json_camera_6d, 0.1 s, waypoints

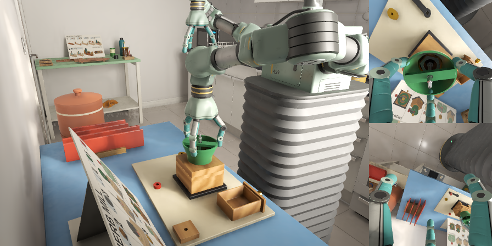R 52 -325 1162, 0 93 38, 36 35 -86, 142, tips 0 -82 147, 71 41 147, -71 41 147. L 48 62 808, 0 93 38, 99 -5 13, 95, tips 0 57 147, 48 -27 147, -48 -27 147. Base. Camera 513, 0 -93 -38
{"right": {"position": [0.052, -0.325, 1.162], "rotation": [0.933, -0.135, 0.333, 0.360, 0.351, -0.865], "gripper": 0.142, "thumb": [0.000, -0.082, 0.147], "index": [0.071, 0.041, 0.147], "middle": [-0.071, 0.041, 0.147]}, "left": {"position": [0.048, 0.062, 0.808], "rotation": [-0.137, -0.374, 0.917, 0.991, -0.050, 0.128], "gripper": 0.095, "thumb": [0.000, 0.057, 0.147], "index": [0.048, -0.027, 0.147], "middle": [-0.048, -0.027, 0.147]}, "base": [0.000, 0.000, 0.000]}

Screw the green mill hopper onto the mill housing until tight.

{"right": {"position": [0.052, -0.324, 1.162], "rotation": [0.933, -0.134, 0.334, 0.360, 0.352, -0.864], "gripper": 0.142, "thumb": [0.000, -0.082, 0.147], "index": [0.071, 0.041, 0.147], "middle": [-0.071, 0.041, 0.147]}, "left": {"position": [0.047, 0.063, 0.810], "rotation": [-0.136, -0.379, 0.915, 0.991, -0.050, 0.127], "gripper": 0.083, "thumb": [0.000, 0.058, 0.147], "index": [0.049, -0.028, 0.147], "middle": [-0.048, -0.027, 0.147]}, "base": [0.000, 0.000, 0.000]}
